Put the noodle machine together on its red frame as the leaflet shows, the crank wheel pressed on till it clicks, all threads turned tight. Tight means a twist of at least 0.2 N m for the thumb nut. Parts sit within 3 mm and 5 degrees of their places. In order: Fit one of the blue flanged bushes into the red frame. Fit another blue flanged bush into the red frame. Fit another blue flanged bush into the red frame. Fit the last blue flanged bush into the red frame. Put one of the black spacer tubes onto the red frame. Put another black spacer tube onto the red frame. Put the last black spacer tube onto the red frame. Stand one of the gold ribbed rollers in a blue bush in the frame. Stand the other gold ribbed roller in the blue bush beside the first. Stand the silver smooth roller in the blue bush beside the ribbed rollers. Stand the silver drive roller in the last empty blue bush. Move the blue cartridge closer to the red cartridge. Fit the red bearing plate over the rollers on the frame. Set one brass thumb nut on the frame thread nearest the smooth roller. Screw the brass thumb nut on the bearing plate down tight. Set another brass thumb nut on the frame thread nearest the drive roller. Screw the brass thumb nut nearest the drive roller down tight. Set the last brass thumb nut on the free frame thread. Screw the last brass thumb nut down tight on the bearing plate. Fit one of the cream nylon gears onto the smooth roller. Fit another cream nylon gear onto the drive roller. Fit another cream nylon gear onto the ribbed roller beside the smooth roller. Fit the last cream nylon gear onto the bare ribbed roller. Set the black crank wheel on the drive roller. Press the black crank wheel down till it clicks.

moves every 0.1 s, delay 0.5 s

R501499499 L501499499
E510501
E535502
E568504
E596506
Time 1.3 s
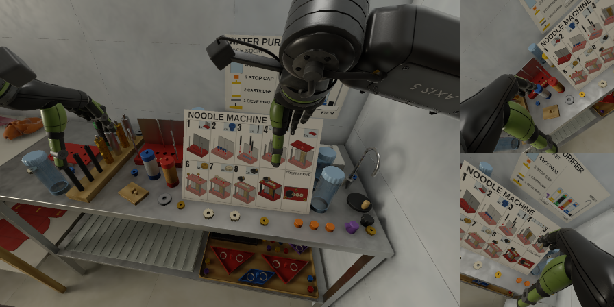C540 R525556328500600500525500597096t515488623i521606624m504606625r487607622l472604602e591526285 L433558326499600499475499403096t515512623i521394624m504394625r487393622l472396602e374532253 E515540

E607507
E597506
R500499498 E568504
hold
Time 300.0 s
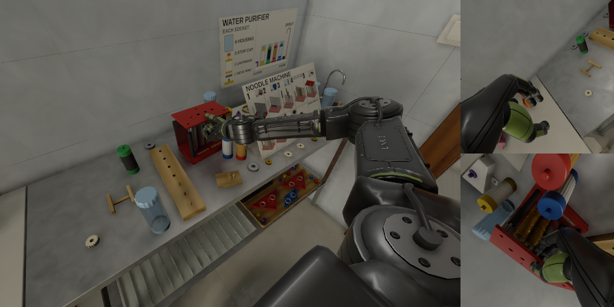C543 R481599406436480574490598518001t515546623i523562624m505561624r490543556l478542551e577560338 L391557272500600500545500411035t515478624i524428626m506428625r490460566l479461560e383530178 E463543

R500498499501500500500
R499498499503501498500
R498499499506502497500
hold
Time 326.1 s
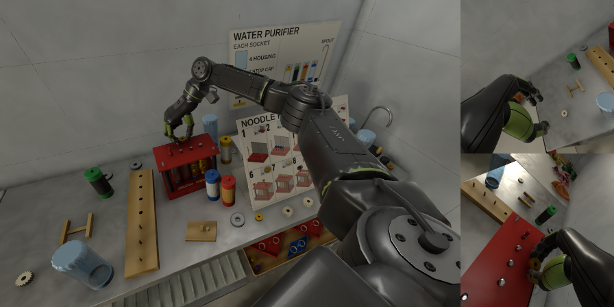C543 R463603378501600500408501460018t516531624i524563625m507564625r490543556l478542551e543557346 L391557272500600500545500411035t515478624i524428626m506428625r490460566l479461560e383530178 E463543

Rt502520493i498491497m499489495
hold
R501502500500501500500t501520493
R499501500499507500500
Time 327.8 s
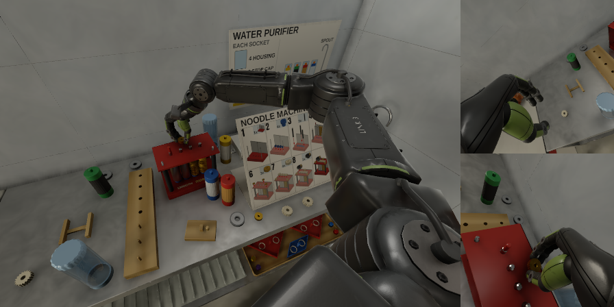C543 R462603378501600500415501552017t516530624i523561624m505562624r490543556l478542551e555548345 L390557272500600500545500411035t515478624i524428626m506428625r490460566l479461560e382530179 E463543

R500500501500556499500
R500500501501555499500t505522492i499495498m500490496
R501500501501555499500e448507489
R501500500500553500500
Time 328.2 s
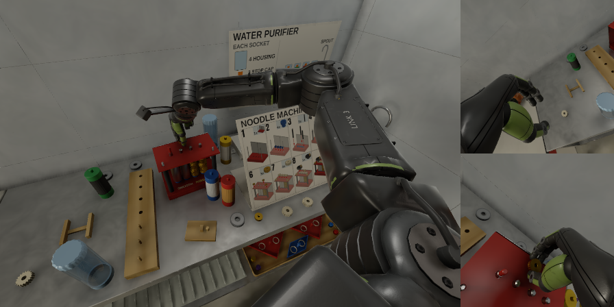C543 R462604378500600499464501593017t513530624i523561624m505562624r490543556l478542551e546545346 L390557272500600500545500411035t515478624i524428626m506428625r490460566l479461560e382530179 E463543

R501500500500535500500
R501500500500514499500
hold
hold
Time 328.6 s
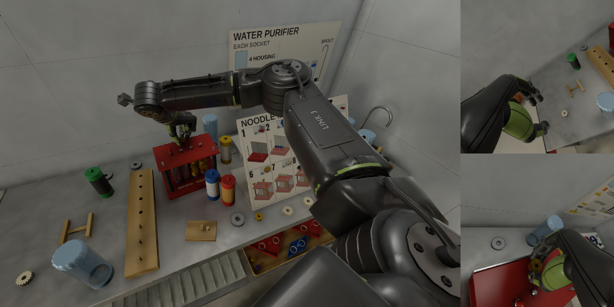C543 R462603378500600500542500591017t512530624i523561624m505563625r490543556l478542551e526545344 L391557272500600500545500411035t515478624i524428626m506428625r490460566l479461560e383530179 E463543

R501499500501497501500t504516495m500491496
R501497499501491501500t501506499i500498500m500496499
R501497500500475500500t500499500i500501500m500501500
R501498500500459500500t499497500i500503500m500503500e536488509
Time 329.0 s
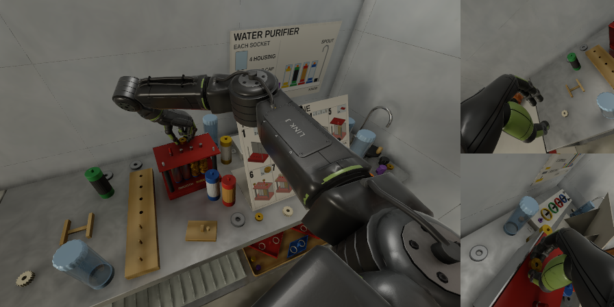C543 R462604378500600499581500558017t514531624i523562625m505564625r490543556l478542551e514547340 L391558272500600500545500411035t515478624i524428626m506428625r490460566l479461560e383530179 E463543

R502498500500452501500t499497500m500504500
R502498499500450501500
R502498499500450500500m500501500e545498506
R501499500500449500500t500499500r500499501l500499501
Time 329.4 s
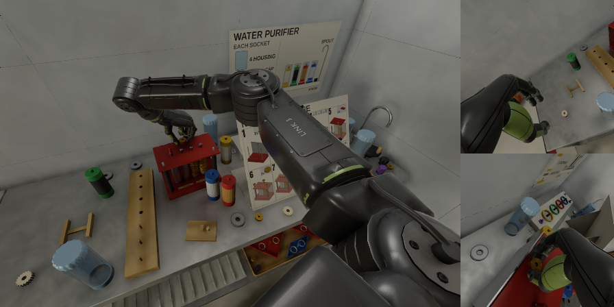C543 R462603378500600500578500563018t515531624i523563625m505564625r490543556l478542551e515547340 L391557272500600500545500411035t515478624i524428626m506428625r490460566l479461560e383530179 E463543

R501499500500450501500i500501500r500499502
R501500500500450501500t500499500l500499501e538505499
R501499500500454501500r500499502l500500502
R501499500500458501500e519502498
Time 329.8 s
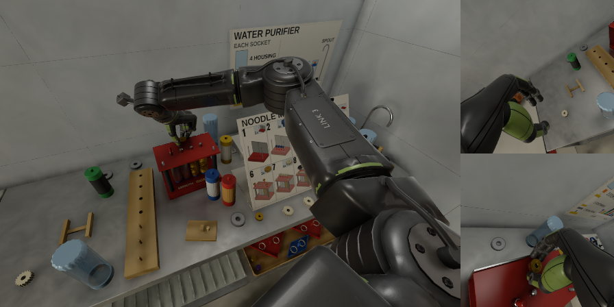C543 R462603378500600500523500597025t514527624i523566625m505568625r490543556l478542551e532543344 L391557272500600500545500411035t515478624i524428626m506428625r490460566l479461560e383530179 E463543

R501499500499460500500r500500502
R501499501500462500500l501500501
R501500501500463501500
R501499500500461501500e492525503
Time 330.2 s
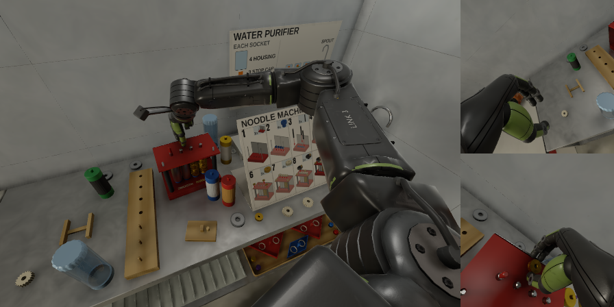C543 R462603378501600500450500587027t514526624i523566625m505568625r490542557l478541552e549544345 L391557272500600500545500411035t515478624i524428626m506428625r490460566l479461560e383531179 E463543

R500499500500459500500e482532503 Le500500501
R501500499500456500500
R501501499500453500500t500501499l500499501
R500499499500454501500r500499502
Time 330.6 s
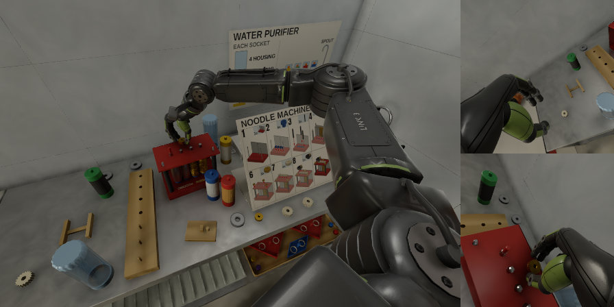C543 R462603378501600500410501543028t514525624i523567625m505568625r490541559l478541554e555547345 L391557272500600500545500411035t515478624i524428626m506428625r490460566l479461560e383530179 E463543

R500500498500460500500t501500500i500501500m501500500r500498503l500500502
R501500499501466500500r500498503l500500502
R501499499501472500500r500500502
R502498499501484500500r500500502l500500502
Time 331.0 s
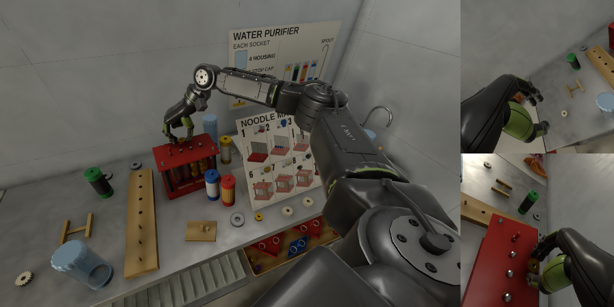C543 R462603378501600500401501485028t514525624i523567625m505568625r490542560l478541554e548557345 L391557272500600500545500411035t515478624i524428626m506428625r490460566l479461560e382530179 E463543

hold
Rr500500501
Rr500501501l501499501
Rl501499501
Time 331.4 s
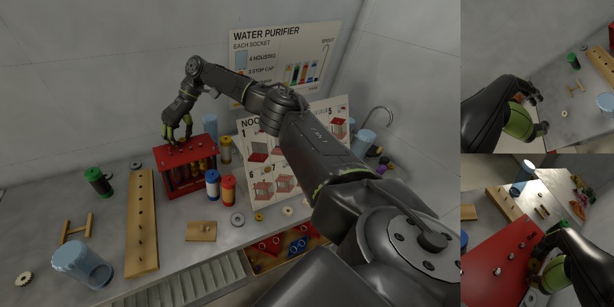C543 R462604378500600499427499431028t515525624i523567625m506568625r490540562l478540556e528558344 L391557272500600500545500411035t515478624i524428626m506428625r490460566l479461560e383530178 E463543

Rt500502500i500499500m500498500r500500501l501499501
R500500499t500504500i500497500m500495500l500500501
R500500498500501500500t500504500
R501499498500503500500t500504500i500497500m500495500
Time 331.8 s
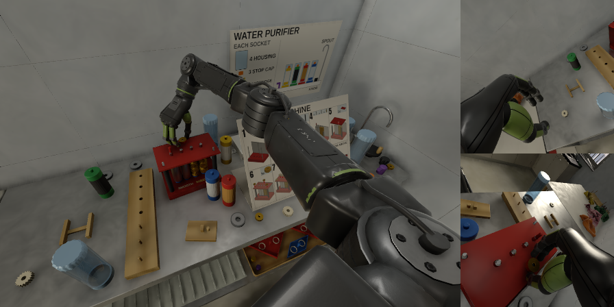C543 R462603378500600500438500422028t515525624i524568625m506568625r490540564l478540558e521557342 L391557272500600500545500411035t515478624i524428626m506428625r490460566l479461560e383530178 E463543

R501499498500505500500t500499500i500497500m500496500
R501499499500514500500i500497500
R501499499500527500500i500496500e541505508
R503498499500536500500t501507499i499500500
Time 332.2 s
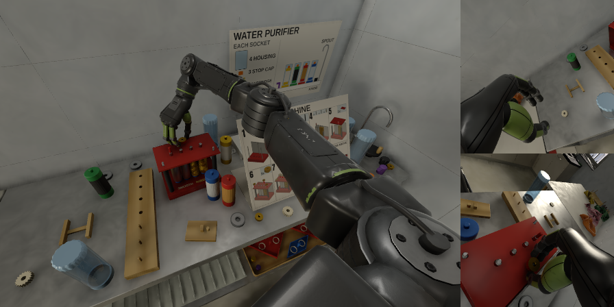C543 R462604378500600500437500422025t515527624i523567625m506566625r490540566l479539559e520557342 L391557272500600500545500411035t515478624i524428626m506428625r490460566l479461560e383530178 E463543

R503498499500543500500t502512498i499498499m500497499r500501498l500500498e553499503
R502498499500547501500t502516496i499496498m500495498r500500497l501500497
R500498498500545501500i500495498
R499497498500542501500i500493498m499494497r500500497l501501497
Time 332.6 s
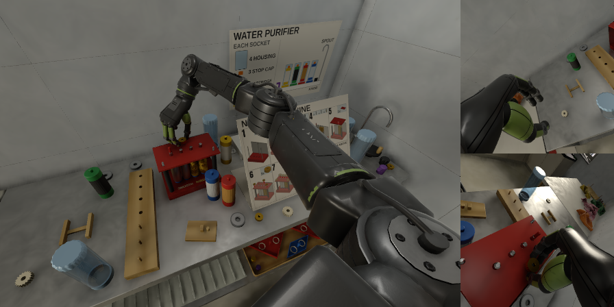C543 R461604378500600500430500429021t514526625i524563625m506561625r490540566l479539560e526558344 L391557272500600500545500411035t515478624i524428626m506428625r490460566l479461560e383530178 E463543

R499497498500541500500t504512497r500500497e516486499
R499497498500540500500i499494499l500500498
R499497498501539500500t505513497m500494498r500500497l500500498
R499497498501541500500
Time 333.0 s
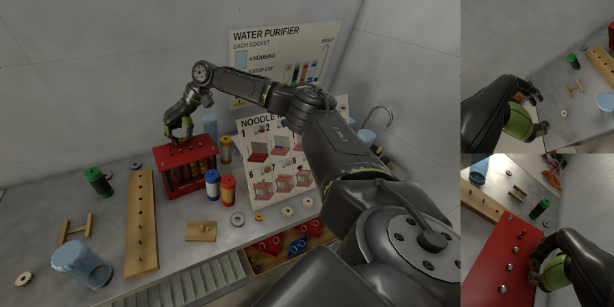C543 R462604378501600500402501482018t513529624i523563625m507560625r490540564l479539558e548558345 L391557272500600500545500411035t515478624i524428626m506428625r490460566l479461560e383530178 E463543

R499497498500543500500t506513497r499501497l500501498
R498497498500545500500
R498497498501549500500
R498496498501551499500i499494498r500501499l500501499
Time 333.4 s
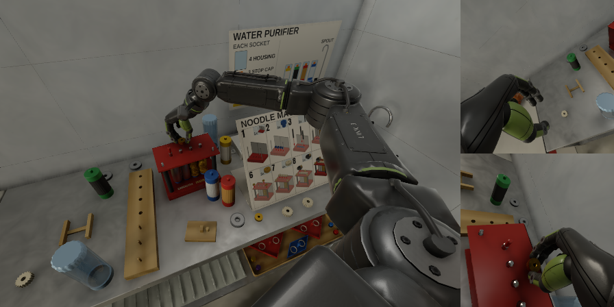C543 R462604378501600499409501541017t512529624i524562625m506560625r491540561l479540555e556554344 L391557272500600500545500411035t515478624i524428626m506428625r490460566l479461560e382530178 E463543

R498496499500551499500e452496499
R497497499500551499500e449498496
R498496499501551499500t506513497r500502499l500500499
R498496499500551499500e448503490
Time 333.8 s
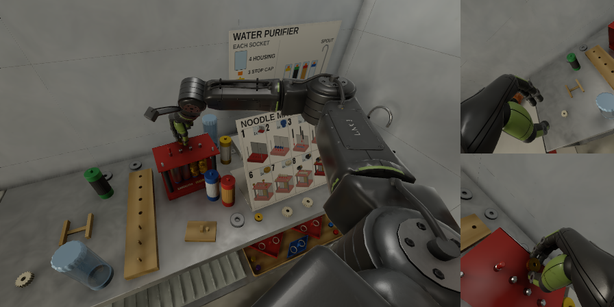C543 R462604378500600499451501587017t513530624i524562625m506560625r490541557l479541552e551551345 L391557272500600500545500411035t515478624i524428626m506428625r490460566l479461560e382531178 E463543

R498497499500551499500e449490485
R498497499500538499500
R498496500501518499500e480492491
R499496501t507512497e492496497
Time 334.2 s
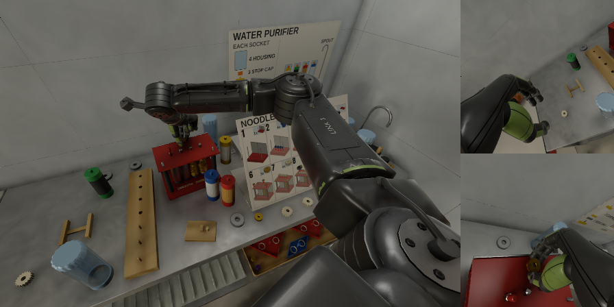C543 R462604378500600499523501597017t512529624i524562625m506560625r490541557l478542552e533551345 L391557272500600500545500411035t515478624i524428626m506428625r490460566l479461560e382530179 E463543

Re496499499
hold
Rt507511497
R499496501500498501500t503505499i499497499m500497499
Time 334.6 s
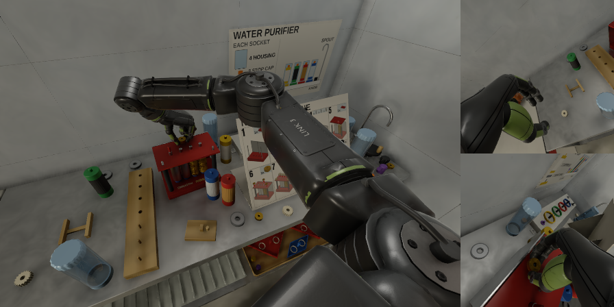C543 R463602378500600500579500561017t513530624i524563625m506560625r490543556l478541551e515548341 L391556272500600500545500411035t515478624i524428626m506428625r490460566l479461560e383530179 E463543

R499497501500495501500t500499500i500501500m500501500e502495501
R499497501500483500500t500498500i500502500m500502500e511485502
R499497501500465500500t500496500i500504500m500504500
R500498500500453500500t501495500i500505500m500506499r500498502l500499502
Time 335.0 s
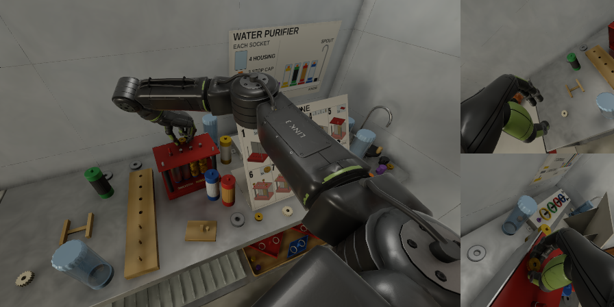C543 R462604378501600500581500558017t513530624i524563625m506561625r490543556l478541551e514549340 L391557272500600500545500411035t515478624i524428626m506428625r490460566l479461560e382530179 E463543

R500497500500449501500t501497500i500502500m500506499r500499504l500499503
R501499499500450500500t501499500r500497504l501497504
R502498500500450500500m500501500r500499506l501499505
R501498500500449501500m500499500r500500504e544502502
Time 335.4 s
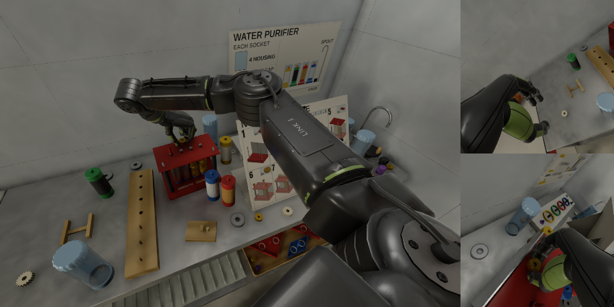C543 R462604378500600500574500567021t513529624i524565625m506563626r490543556l478541551e516546341 L391557272500600500545500411035t515478624i524428626m506428625r490460566l479461560e383530179 E463543

R501499499500449501500t501501500r500500504l501500503
R501499499500453501500l500500502
R501500500500456500500r500500502l500500502
R501500501500459501500r500500502
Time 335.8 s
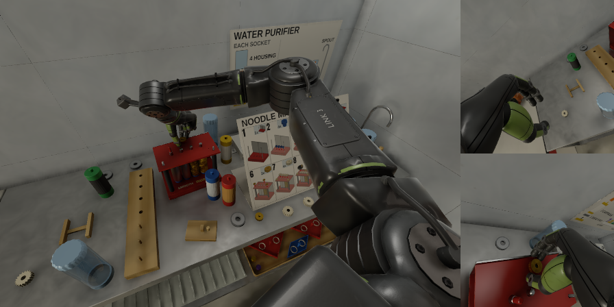C543 R462603378500600500512500599030t514525624i524568625m506570625r490541559l478540554e535543345 L391557272500600500545500411035t515478624i524428626m506428625r490460566l479461560e383530179 E463543

R501500501500462501500
R501499501500463501500
R501499500500462500500
R500499500500461500500e485520502 Le500499501
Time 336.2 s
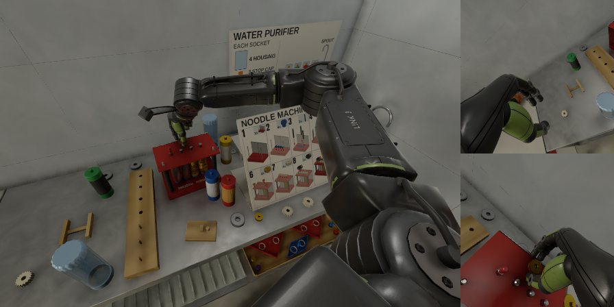C543 R461603378501600500442501581028t515525624i524568625m506569625r490540564l479539558e551546345 L391557272500600500545500411035t515478624i524428626m506428625r490460566l479461560e383530179 E463543

R500500499501459500500e477528502
R501501499500455500500
R501501499500452500500
R500499498500456501500
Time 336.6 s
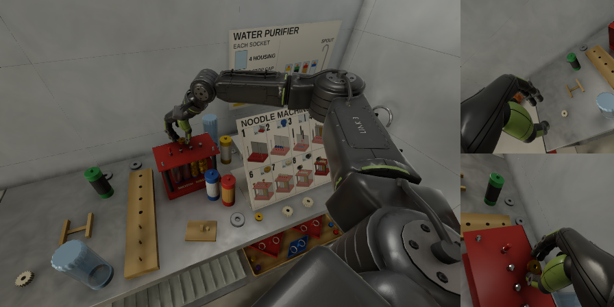C543 R461603378500600500407500536029t515525624i524568625m506569625r490540566l478539559e555550345 L391557272500600500545500411035t515478624i524428626m506428625r490460566l479461560e383530179 E463543

R500500498501463500500
R501499499501467500500
R502499499501478500500
R502499499501491499500
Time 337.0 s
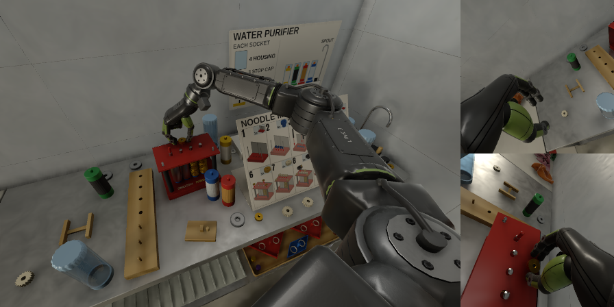C543 R462604378501600500403501476029t515525624i524568625m506569625r490540566l478539559e546559345 L391557272500600500545500411035t515478624i524428626m506428625r490460566l479461560e382530179 E463543

hold
hold
hold
hold
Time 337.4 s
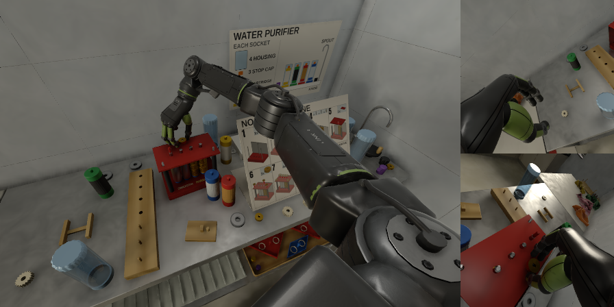C543 R461604378499600499432499427029t515525624i524568625m506569625r490540566l478539559e525559343 L391557272500600500545500411035t515478624i524428626m506428625r490460566l479461560e383530178 E463543

R501499499500501500500t500505500i500495500m500496500
R501498499500502500500
R502499499500504500500t500502500i500495500m500496500
R501499499500507500500t500499500i500496500m500496500
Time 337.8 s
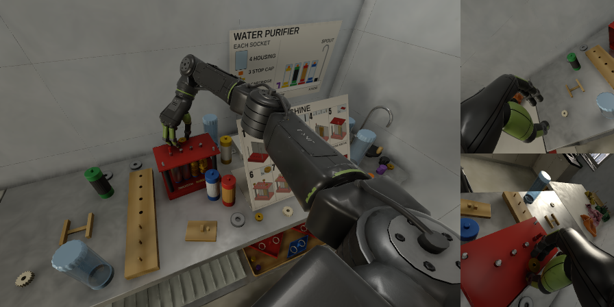C543 R462604378500600500438500422028t515525624i524568625m506569625r490540566l478539559e520558342 L391557272500600500545500411035t515478624i524428626m506428625r490460566l479461560e383530178 E463543

R501499499500518500500i500499500m500496500
R502498499501531500500t501506499i500498500m500500499r500500499e549505508
R503498499500540501500t501512498i499497499m500499499r500500497l501500498
R502498499500546501500t502515496i499494498m500497498
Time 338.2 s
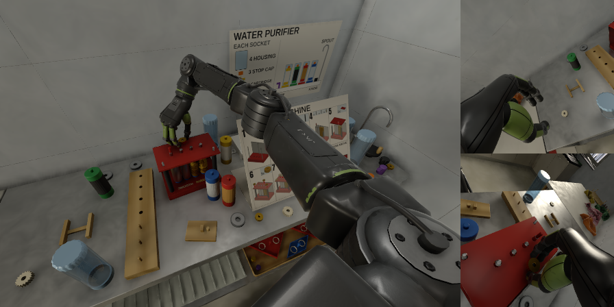C543 R462604378500600500437500422023t515527625i524564625m506566625r490540566l478539559e521558342 L391557272500600500545500411035t515478624i524428626m506428625r490460566l479461560e383530178 E463543

R501498499500547501500i499493497r500500497l501500497e544494499
R500497498500544501500t504514496i499491497m500496499r500500497
R499497498500542501500t504513497l500500498
R499497498500541500500r500500497l500500498
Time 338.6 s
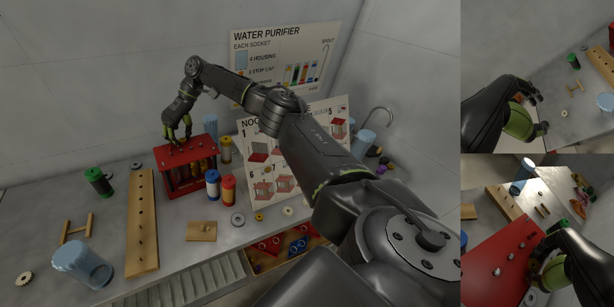C543 R462604378501600501419501442021t514526625i524562626m506562625r490540566l478539559e534560345 L391557272500600500545500411035t515478624i524428626m506428625r490460566l479461560e383530178 E463543

R499497497500541500500t505513497l500501498
R499497497501542500500r500500497l500501498
R499496498501543500500
R498496498500545500500t506513496r500501498l500501498
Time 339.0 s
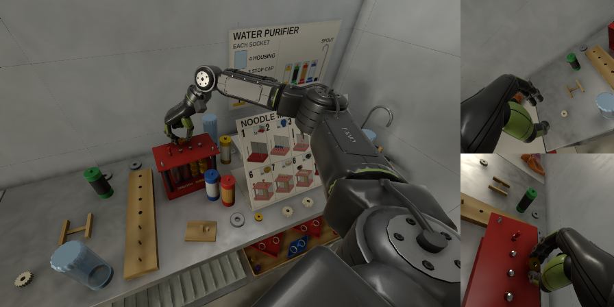C543 R462604378501600500400501505017t513530624i524563625m506562624r490540562l479539556e552558345 L391557272500600500545500411035t515478624i524428626m506428625r490460566l479461560e382530178 E463543

R498496498500548500500
R498496498501550500500
R497496499501551500500i498491497r499501499l500501499
R497496499501552499500e450497497
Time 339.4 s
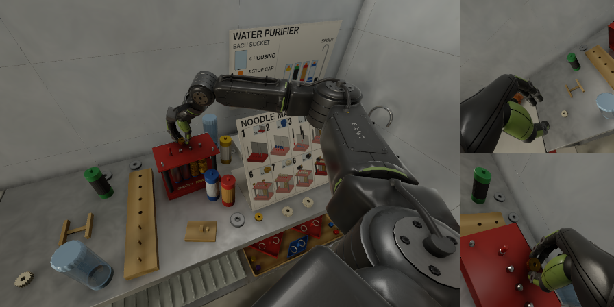C543 R462604378501600500421501561017t512530624i524562625m506561624r491540559l479540554e555554344 L391557272500600500545500411035t515478624i524428626m506428625r490460566l479461560e382530178 E463543

R498496499501551499500t507514497r499501499
R498496499501551499500
R498496499500551499500e449492488 Le499499501
R499496500500545499500e454483486
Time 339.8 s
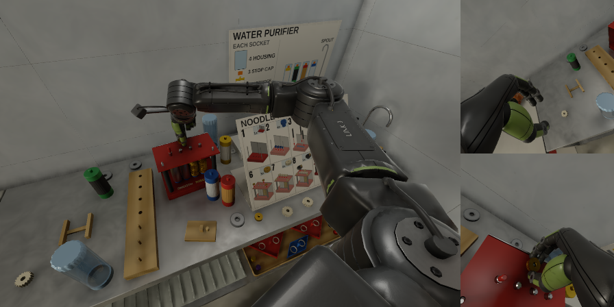C543 R462604378500600499478501598017t513530624i524562625m506561624r491541557l478541552e545553346 L391557272500600500545500411035t515478624i524428626m506428625r490460566l479461560e382530178 E463543

R499496500501527500500e473485490
Re489494496
Rt507513496m500495498r500501499
hold
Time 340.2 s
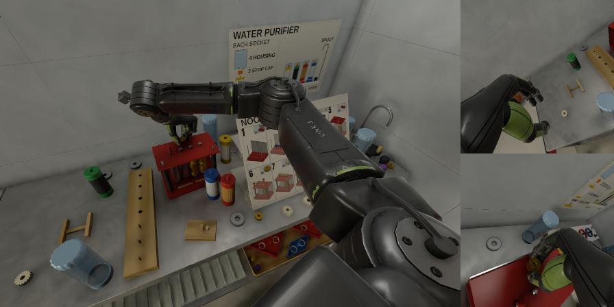C543 R463603378500600500551500586018t513529624i524562625m506561624r490542556l478542551e525553344 L391556272500600500545500411035t515478624i524428626m506428625r490460566l479461560e383530179 E463543

R499496501500499500500t504508498i499493498m500497499
R499496501500496500500t501502500i500498500m500499500r500499500
R499496501501489500500t500499500i500502500m500502500e506489501
R499497501501472501500t500497500i500504500m500504500e521485506
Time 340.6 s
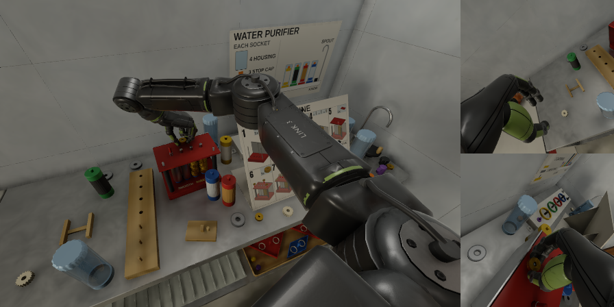C543 R463604378500600500581500558017t514530624i524563625m506562625r490542556l478542551e515549341 L391558272500600500545500411035t515478624i524428626m506428625r490460566l479461560e383531179 E463543

R500497501500456500500t500495500i500505500m500505500
R501498500500450500500t500496500
R501499500500450500500
R501499500500450500500r500499502l501498502
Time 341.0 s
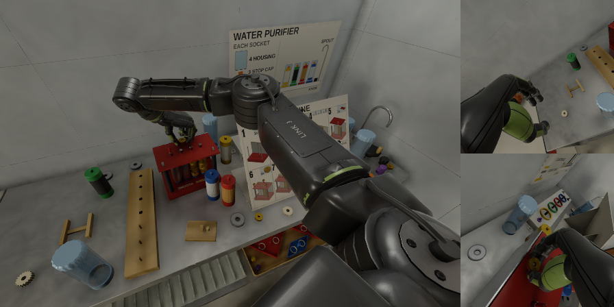C543 R463604377500600499580500560019t514529625i524563626m506562625r490543556l478542551e515549341 L391557272500600500545500411035t515478624i524428626m506428625r490460566l479461560e382531179 E463543

R501499499500450501500t501500500r500499506l500499503
R501499499500450501500r500499505l501498506e543503500
R502499500500451500500i500499499m500501500l500499504
R501499500500454500500t501501500r500500502l500500503
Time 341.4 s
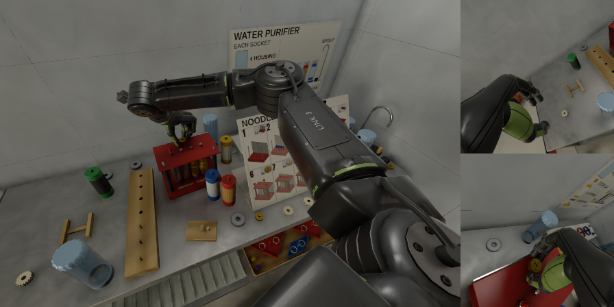C543 R462603378500600500537500593028t514525625i524568626m506567625r490542556l478542551e528544344 L391557272500600500545500411035t515478624i524428626m506428625r490460566l479461560e383531179 E463543

R501499501499457501500r500500502l500500502
R501500501499460501500r500500502l501499502
R501499501500462501500r500500502l500500501
R500500500500463500500r500500502l500500501
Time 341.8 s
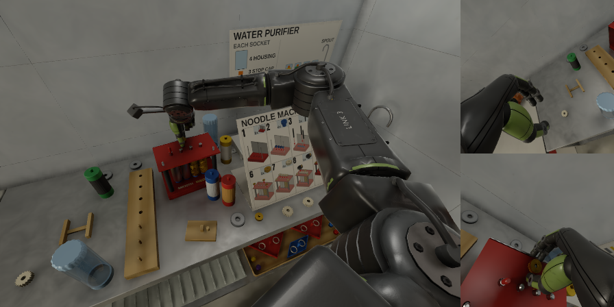C543 R462603378500600500464500593029t514525625i524569626m506568625r490540561l478540555e547545345 L391557272500600500545500411035t515478624i524428626m506428625r490460566l479461560e383531179 E463543

R500499500501461500500r500500502
R500499499501460501500e479527502
R501500499500457500500
R501502499500453500500t499501499
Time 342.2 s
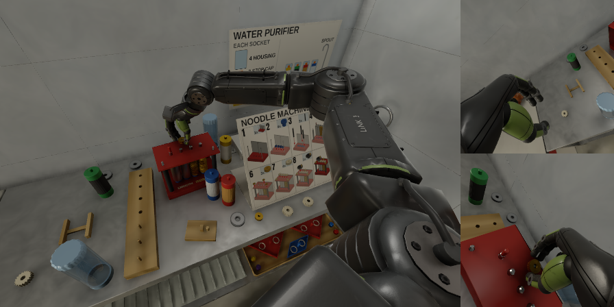C543 R462603378500600500414501552028t515525625i524568625m506568625r490540563l478539558e555548345 L391557272500600500545500411035t515478624i524428626m506428625r490460566l479461560e382531179 E463543

R500500499500454501500
R500499498500461500500
R501499499501465500500
R501499499501475500500
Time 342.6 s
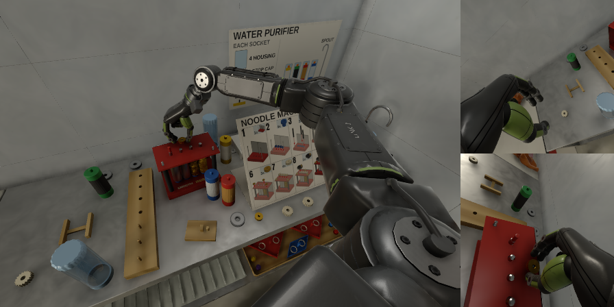C543 R461603378500600500400500497029t516525625i524568625m506569625r490540566l478539559e551557345 L391557272500600500545500411035t515478624i524428626m506428625r490460566l479461560e382531179 E463543

R501498499501488499500t500500501
hold
hold
hold
